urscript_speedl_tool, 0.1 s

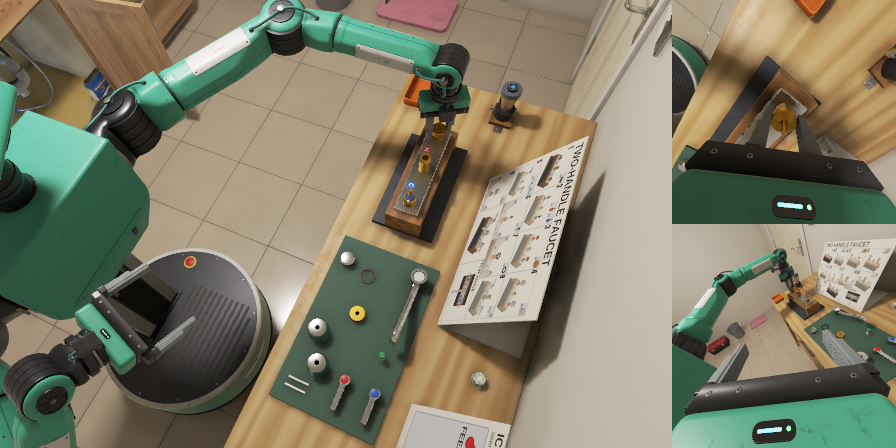R -338 757 248, 61 35 71, 68 23 -69, 110. L 181 1010 753, 0 100 -1, 100 0 9, 36. Base. Camera 1937, -7 90 44, 100 7 0

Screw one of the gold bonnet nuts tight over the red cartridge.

speedl(in_tool([0.000, 0.000, 0.000, 0.00, 0.00, 0.00]), a=5) # right
rq_move(0) # right
speedl(in_tool([0.003, -0.003, -0.004, -0.01, -0.02, 2.06]), a=5) # left
rq_move(195) # left
set_base([0.000, 0.000, 0.00])
